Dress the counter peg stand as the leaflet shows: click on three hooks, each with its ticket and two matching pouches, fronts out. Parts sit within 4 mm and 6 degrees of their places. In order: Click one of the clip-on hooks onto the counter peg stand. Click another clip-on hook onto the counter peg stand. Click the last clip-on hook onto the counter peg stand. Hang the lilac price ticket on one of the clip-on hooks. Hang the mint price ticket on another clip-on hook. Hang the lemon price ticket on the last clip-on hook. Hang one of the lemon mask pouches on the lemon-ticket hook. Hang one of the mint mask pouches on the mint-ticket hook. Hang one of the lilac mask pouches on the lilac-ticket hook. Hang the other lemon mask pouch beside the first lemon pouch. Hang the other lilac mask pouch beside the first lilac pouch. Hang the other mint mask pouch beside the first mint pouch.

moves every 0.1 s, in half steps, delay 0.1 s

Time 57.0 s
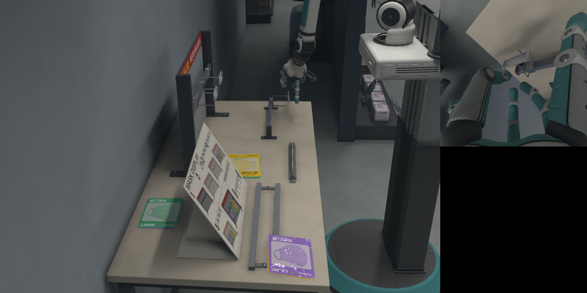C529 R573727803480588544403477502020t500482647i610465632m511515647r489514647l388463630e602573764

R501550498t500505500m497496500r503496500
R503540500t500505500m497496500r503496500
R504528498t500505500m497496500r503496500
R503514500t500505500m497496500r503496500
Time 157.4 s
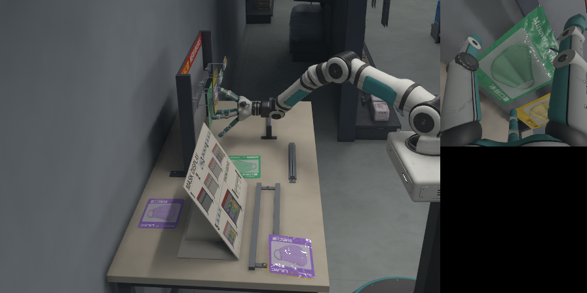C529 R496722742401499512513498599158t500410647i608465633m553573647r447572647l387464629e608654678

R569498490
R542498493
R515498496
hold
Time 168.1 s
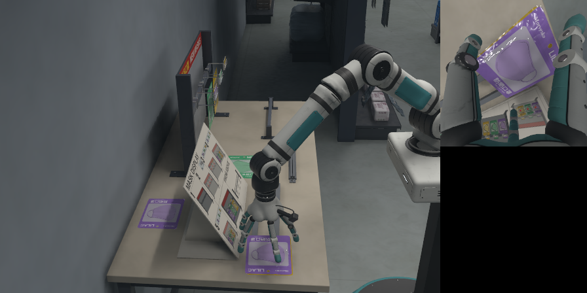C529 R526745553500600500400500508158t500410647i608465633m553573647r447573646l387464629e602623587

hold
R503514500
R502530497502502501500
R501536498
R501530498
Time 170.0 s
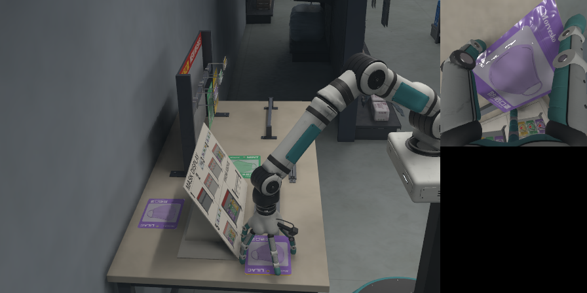C529 R525756552500600500400500509151t500416647i608465633m549568647r451568647l388464630e598629584

Rt500501500i502499498l502501502
Ri505498495m501501499r500500499l498500498
Rt500505500m499498500r502498500
Rt500500499m498496500r502497500
Rt500499500m499499500r499500500
Rt500503501i502500498r500499500l499499499
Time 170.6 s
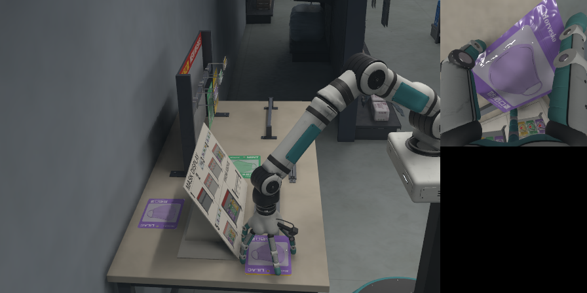C529 R525756552500600500400500509147t500417646i610464632m547566647r453566647l389464631e598629584

Ri501500499r501499500l500499500
Ri500501500m499498501l501500501
R503494502m499497501r502498501
R503486502i501500499m498496501l502501502
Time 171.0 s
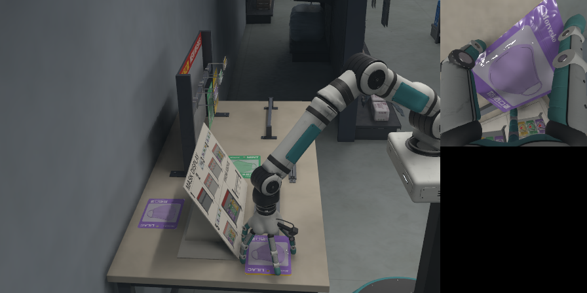C529 R526756552500600500400500509147t500418647i607466634m548567647r453566647l390464632e598628585

R502470501r501497501
R502450501i502499498
R502434501
R503424502
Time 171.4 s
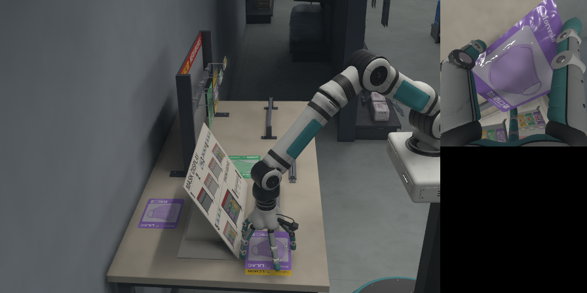C529 R526748552499600500400499509145t500418647i606466636m547565647r453565647l391465633e602623586

R503438502
R502470501
R500494503
hold
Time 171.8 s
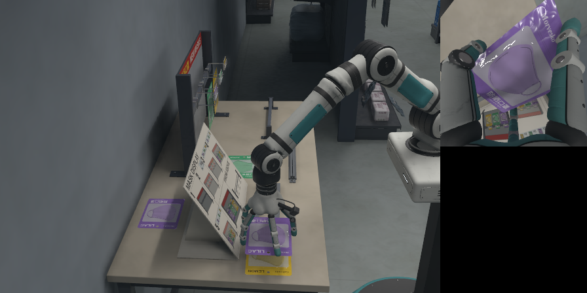C529 R526739552500600500400500509144t500419647i605466636m547565647r453564647l391465633e604620587

hold
hold
R504472505498502503500
R503448512494506508500
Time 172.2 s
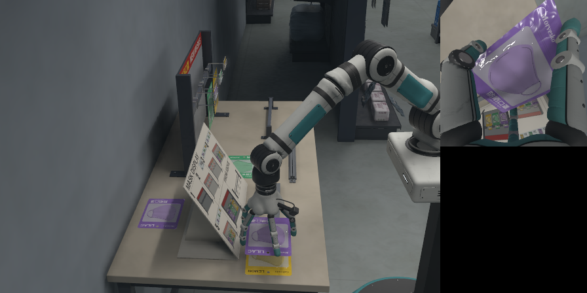C529 R525735552498600499401498510144t500419647i605466636m546565647r453564647l392465633e605619588

R507428532491512513500
R510424554487514515500
R510428579484516518500t500502500m500499500
R513442595483520520500
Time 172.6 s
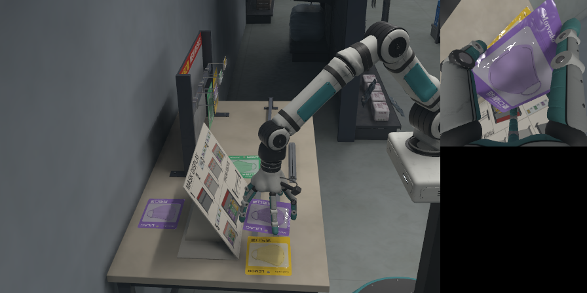C529 R527722563487599491403489520143t500419647i605466636m546565647r453564647l392465633e617606598

R513456605482520522500t500502500r501499500
R512468607481522523500m499498501
R512478607480522525500t500502501
R510484603483522524500m498498500
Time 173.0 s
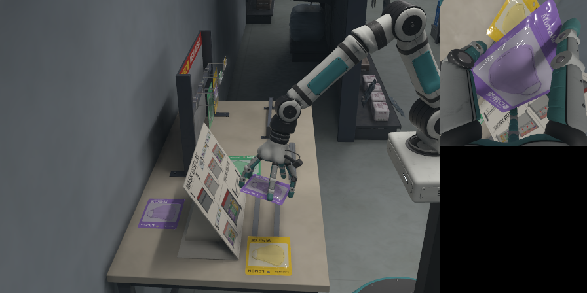C529 R528714588465591479412476540143t500420647i605466636m546565647r454563647l392465633e631597609

R510490593484520523500
R507494583485518521500
R506496578486518519500
R506498573484518518500
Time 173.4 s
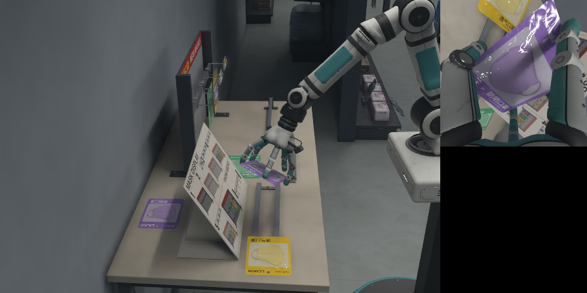C529 R529713603451583476421469554142t500420647i605466636m546564647r454563647l392465633e638595615

R506500571486516517500
R504500570487516518500
R501500570486516519500
R502502573485518521500
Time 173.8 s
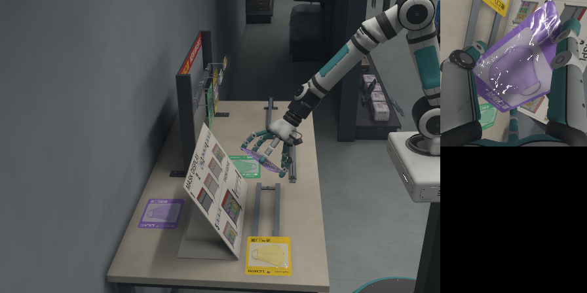C529 R529713618437573474433466566142t500420647i605466636m545564647r454563647l392465633e639595620

R501502582484520523500
R500504589483522524500t500503500m500498501r501499500
R498506592481522526500
R497508594481522526500t500502500m499497501
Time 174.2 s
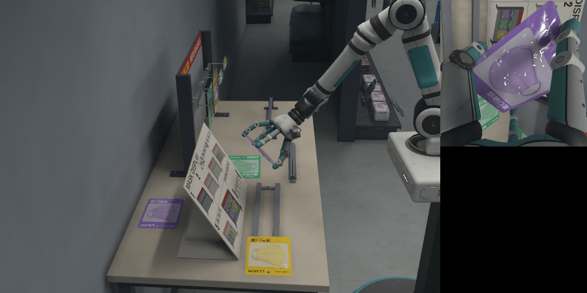C529 R528714637422557476450466580141t500421647i605466636m546564647r455563647l392465633e634597627

R494508594481524526500
R491510595481524526500
R490512593480522525500t500502500
R486512596479522526500
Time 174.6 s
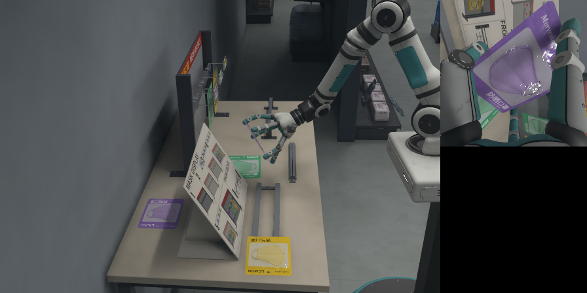C529 R525716657409539483471472591141t500421647i605466636m546564647r455563647l392465633e626604640

R482512598480524528500
R476514599481524526500
R469516598483522524500
R460516597481522523500
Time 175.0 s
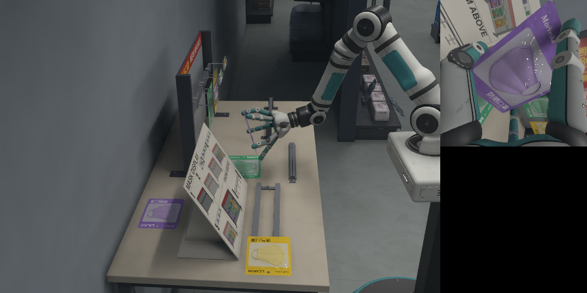C529 R518719682401517496493484598140t500421647i605466636m546564647r455563647l392465633e617616654

R449514591481522523500
R440512580485520521500
R435510559487516518500
R435506539490512515500
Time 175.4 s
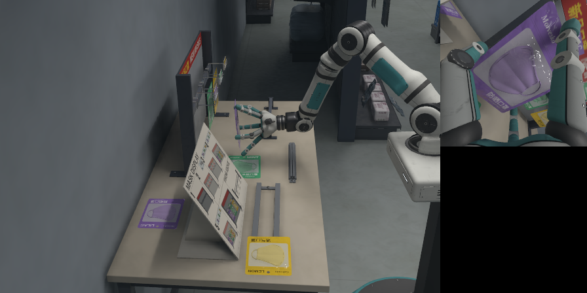C529 R507721698400504507507494600140t500421647i605466636m546564647r455563647l392465633e608630661

R443502521493510510500
R457498509495506506500
R478496499
hold
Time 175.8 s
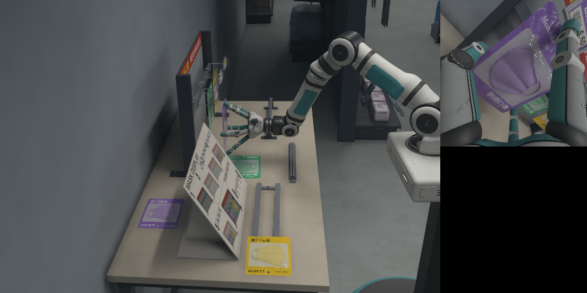C529 R497722701401498511511499599140t500421647i605466636m546564647r455563647l392465633e603636661

hold
hold
R500498497
hold
Rt500502500m498498500r500499500
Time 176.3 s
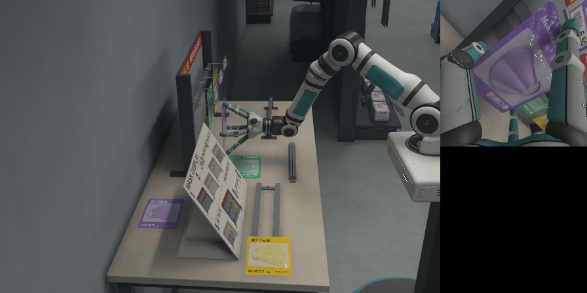C529 R497722701401499511511499599140t500421647i605466636m545564647r455562647l392465633e603636661

hold
hold
Rt500503501r501499500
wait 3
R502498497
hold
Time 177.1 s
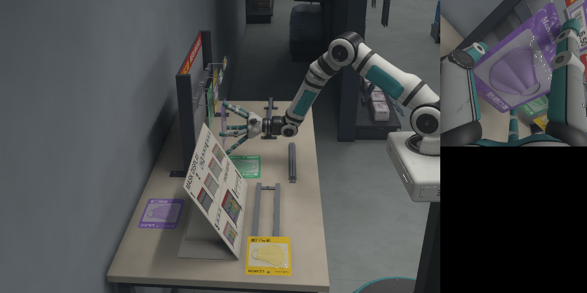C529 R497722701401499511511499599138t500422647i605466636m545564647r455562647l392465633e603636661

Rm499497500
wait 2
R493496500
R480494500500502503500
R470494501
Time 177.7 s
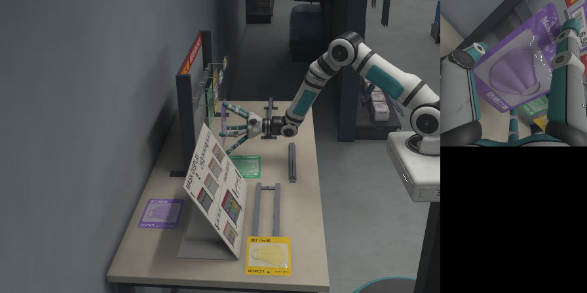C529 R496721701401498512512498599138t500422647i605466636m544563647r455562647l392465633e602637661

R470496501
R473498503
R478500504
R479500502
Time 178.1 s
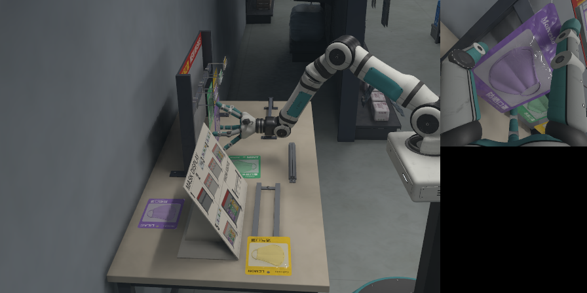C529 R489721701401497512512498599138t500422647i605466636m544563647r456562647l392465633e599640660

R480502500
R477500501
R469500502
R468500504
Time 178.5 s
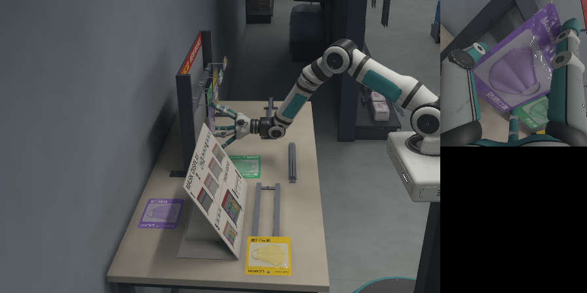C529 R483722702401497512512498599138t500422647i605466636m544563647r456562647l392465633e597643659

R475498504
R486498502
hold
hold
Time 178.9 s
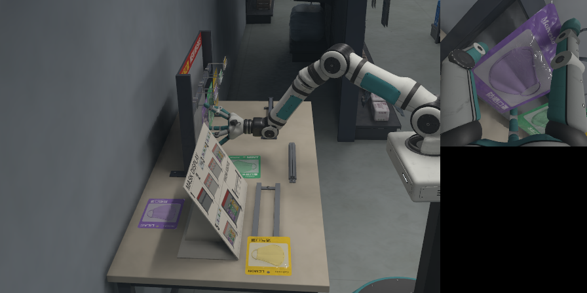C529 R479722703401498512512498599138t500422647i605466636m544563647r456562647l392465633e596645659

Rt500502500i504498497m500497501
Rt500501500i502499499m500499500
R501498498t500499500i499500500m499500500
Rm500501500r499501500
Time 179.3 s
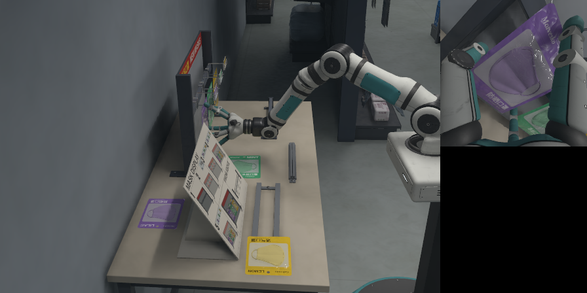C529 R479722703401498512512498599139t500421647i604466637m545564646r456562647l392465633e596645659

Rt500499500
Rt500499500m501501500r499502500
Rt500498500i504499497m501501500r499502500
Rt500495500i506499496m504504500r497504500l499500500
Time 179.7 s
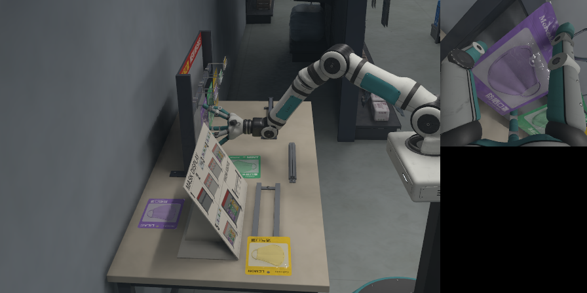C529 R478722703401498512512498599142t500420647i601467639m545565647r455564647l392465633e596646659

Rt500491500i505498496m506507500r494507500l498499498
Rt500492500i505498496m506507500r494508500l497499497
Ri506498495m504504500l496499496
Ri507498494
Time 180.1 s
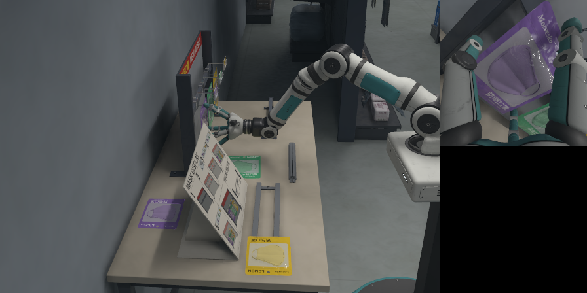C529 R478722703401498512512498599158t500410647i608465634m553573646r447573647l391465633e596646659

hold
Ri503499497l497499498
R504498498i502499498
R514498498l497499497
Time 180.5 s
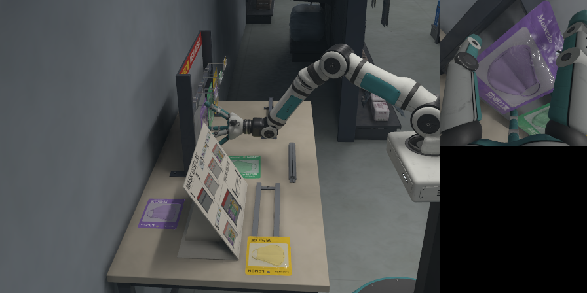C529 R479722703401498512512498599158t500410647i611464631m553573646r447573647l390464631e596645659

R532498496
R552498493
R567498492
R573496491
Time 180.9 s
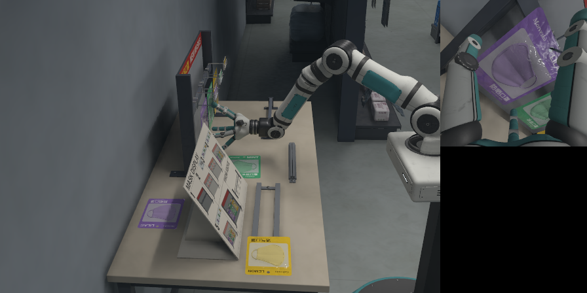C529 R491722701401498512513498599158t500410647i613463629m553573646r447573647l388464630e599640660

R574498489
R555498492
R525498496
hold
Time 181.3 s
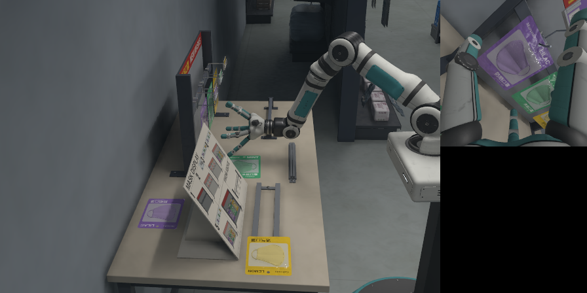C529 R500722700401498512512498599158t500410647i613463629m553573646r447573647l388464630e603636661

hold
hold
R506498499
R523498495502498497500
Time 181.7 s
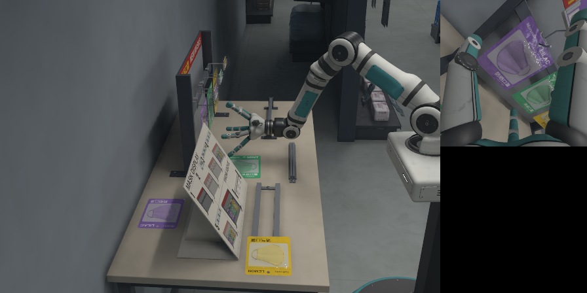C529 R500722700401498512512498599158t500410647i613463629m553573646r447573647l388464630e603636661

R545496485505494494500
R564490469510490490500
R571490453513486485500
R568488433513484482500
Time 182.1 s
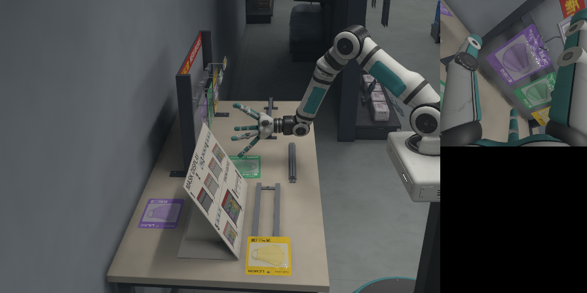C529 R512722694400505506505491599158t500410647i613463629m553573646r447573647l388464630e609627661

R559488417515482479500
R549486407518480478500
R540484403519478477500
R531486402517476476500
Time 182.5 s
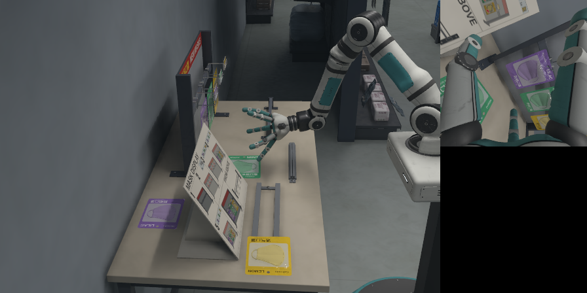C529 R523719675402521494490479597158t500410647i613463629m553573646r448573647l388464630e618614652

R526486403517476476500
R520488406519478477500
R518488407519478477500
R514490409517478476500
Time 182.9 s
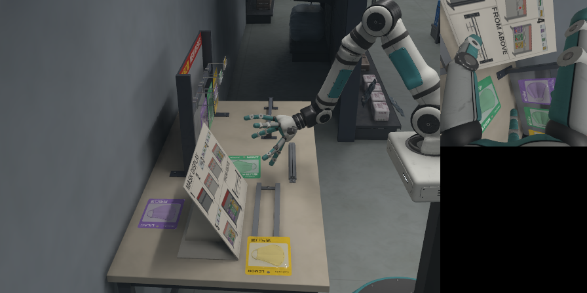C529 R528718651411541482467469589158t500410647i613463629m553573646r448573647l388464630e625604639

R511490412519478474500
R509490413517478476500
R507492414517478476500
R505494415519478477500
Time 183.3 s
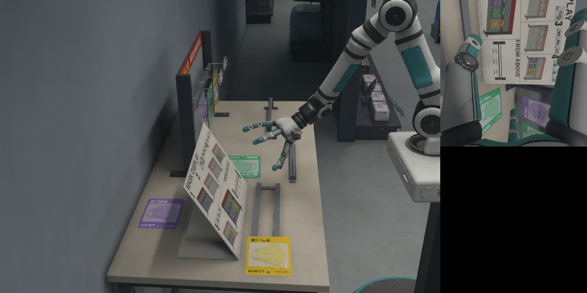C529 R530717634422557476450465579158t500410647i613463629m553573646r448573647l388464630e633597627

R503494416519478477500
R503496416517478476500
R501496420516480477500
R500498428514482481500
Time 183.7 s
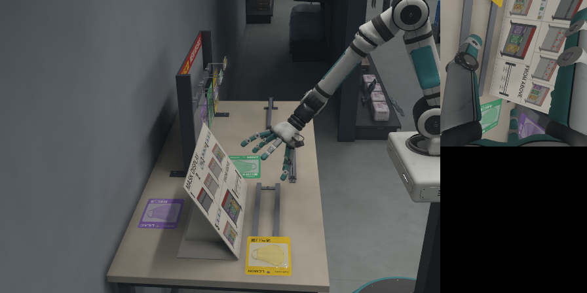C529 R530717614439575474431465564158t500410647i613463629m553573646r448573647l388464630e637595620

R501500437513484482500
R500500441512486484500
R499502440512486484500
R498504437513484482500
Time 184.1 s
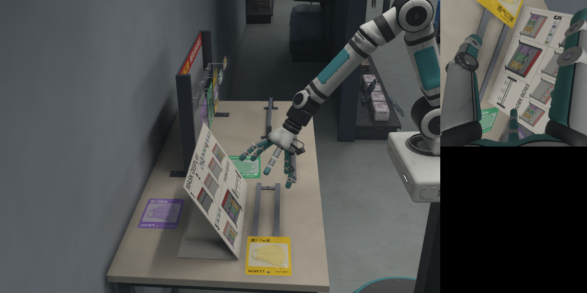C529 R530718600451584476421469552158t500410647i613463629m553573646r448573647l388464630e636595615

R498504434513484482500
R498506427514482481500
R498510417516482477500
R494514409519480477500
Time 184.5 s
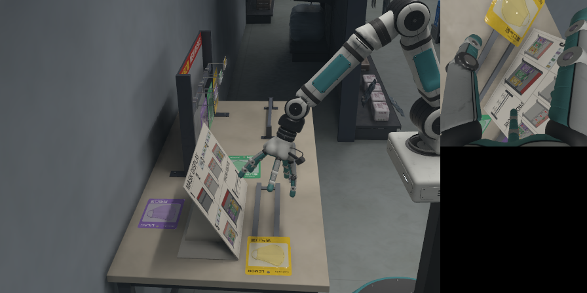C529 R529719586466592480411476540158t500410647i613463629m553573646r448573647l388464630e630598610

R493520404519480477500
R493530404517480476500
R493538407516480477500
R493550414515480479500
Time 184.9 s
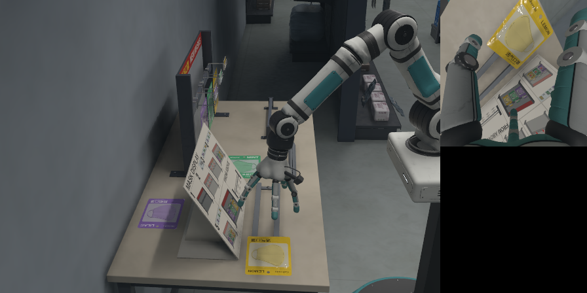C529 R528728563487599491403489521158t500410647i613463629m553573646r448573647l388464630e617606598

R492560425513482482500
R494566447510486485500
R499564467508490489500
R500552486506492492500
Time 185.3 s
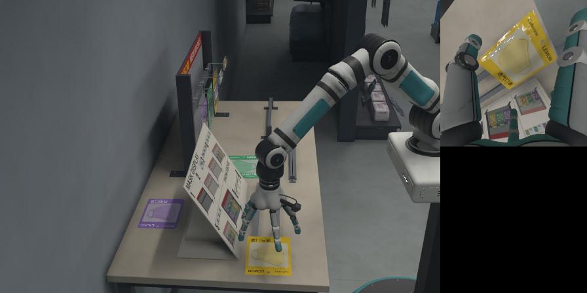C529 R527740552498600498401498511158t500410647i613463629m553573646r448573647l388464630e605619588

R501540496503496495500
R502520501501498498500
R502504501
hold
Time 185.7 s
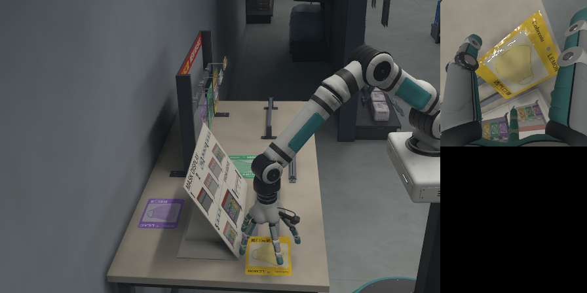C529 R527746552500600500400500509158t500410647i613463629m553573646r448573647l388464630e602623586

hold
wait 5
R502498504
hold
hold
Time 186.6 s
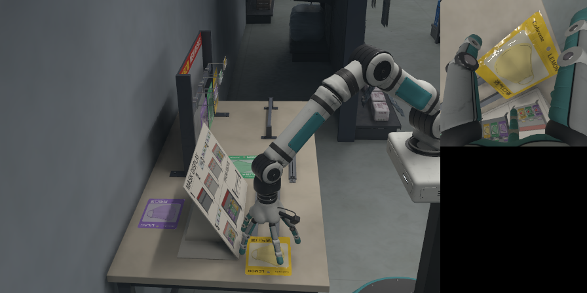C529 R527746552500600500400500509158t500410647i613463629m553573646r448573647l388464630e602623586

hold
R502514504
R502530504
R500536503502502501500
R499532502
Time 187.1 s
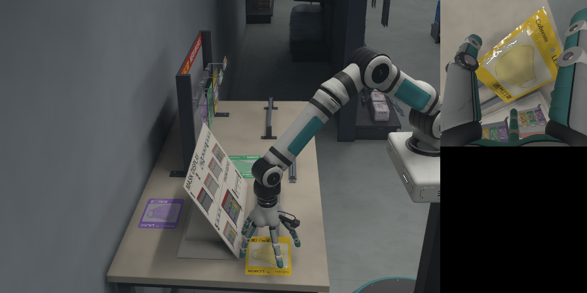C529 R526751552500600501400500509158t500410647i613463629m553573646r448573647l388464630e600626585

R503528502
R503520502
R503514502
R500508503
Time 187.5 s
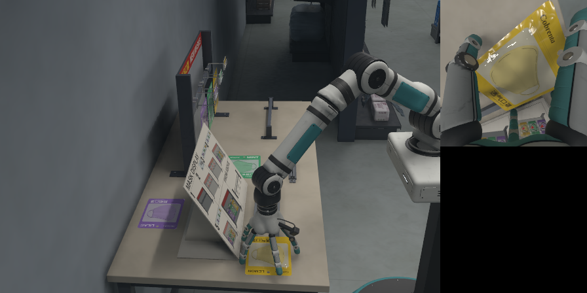C529 R527757552500600501400500510158t500410647i613463629m553573646r448573647l388464630e598628584

hold
R502500501
hold
hold
Rt500502500m499498500r501499499
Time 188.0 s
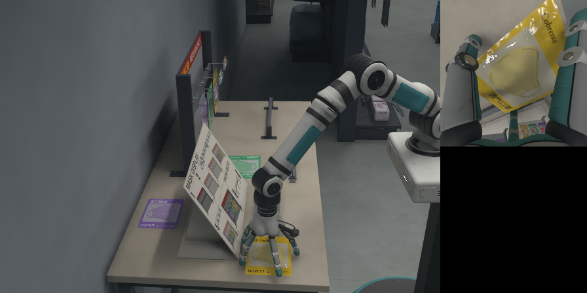C529 R526758552500600501400500510158t500411647i613463629m553572647r448572647l388464630e598629584

Rt500505500m497495500r503496499
Rt500508500m495493500r504494500
Rt500510500m494492500r505492500
Rt500503500m497496500r502496500
Rt500497500m500500501r499500500
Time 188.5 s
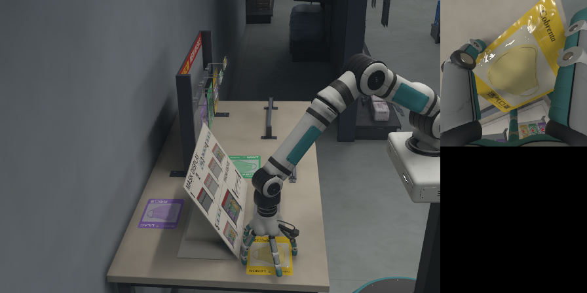C529 R526758552500600501400500510146t500417647i613463629m547565646r453565647l388464630e598629584

Rt500498501i499501501m501500501l502500501
Rt500502500i498501502m499498500r501499500l503501503
Rl503501503
Rt500502500i498500502l503501503
Rl501500501
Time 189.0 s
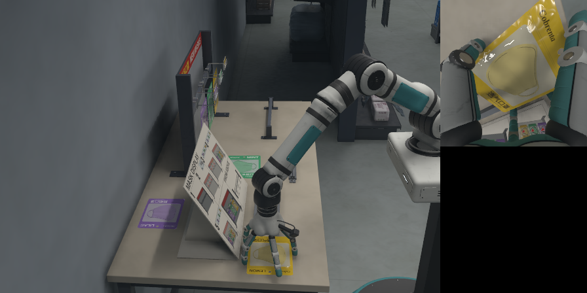C529 R526758552500600501400500510146t500417646i611464631m547565647r453565647l390464632e598629584

R503496502t500502501m499498501r501498501
R503488502t500503501
R502478501t500504501i499501501m498497501r501497501
R502460501r501498500l501501501
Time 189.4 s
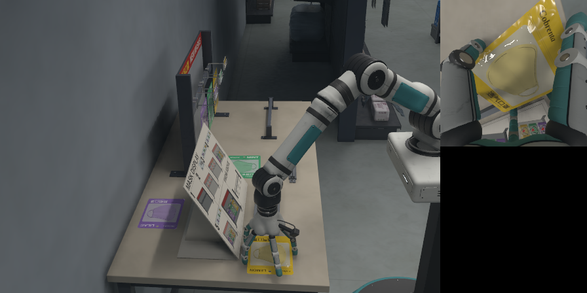C529 R526756552500600501400500510145t500418647i609464633m547564647r453565647l391464632e599628585

R502442501
R502428501
R503426502
R503452502
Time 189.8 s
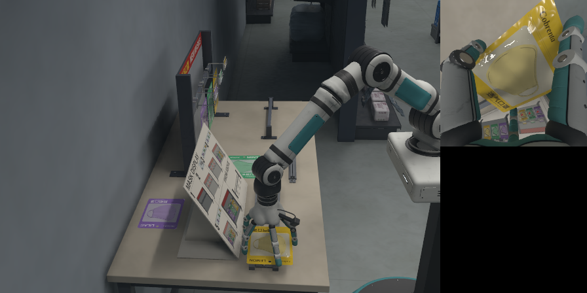C529 R527742552500600501400500510144t500418647i607466635m546564647r453564647l392465633e604621587

hold
Ri501499499m499497500r501498500l501500501
hold
hold
